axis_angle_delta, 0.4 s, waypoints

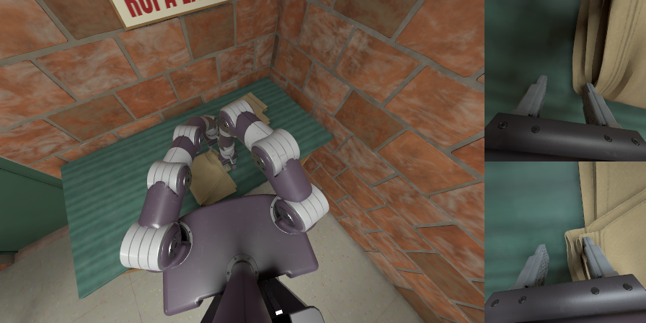R 433 -42 809, 1 0 -100, -37 93 0, 56. L 569 12 811, 1 0 -100, -37 93 -1, 56. Base. Camera 6 -15 1653, 45 -11 -89, -24 -97 0

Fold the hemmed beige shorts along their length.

right position: 0.2 -0.5 0.0; rotation: -0.34 -0.83 -0.44 0.2; gripper: 5.6
left position: 0.2 -0.6 -0.1; rotation: -0.81 -0.58 -0.03 0.1
base: 0.0 0.0 0.0
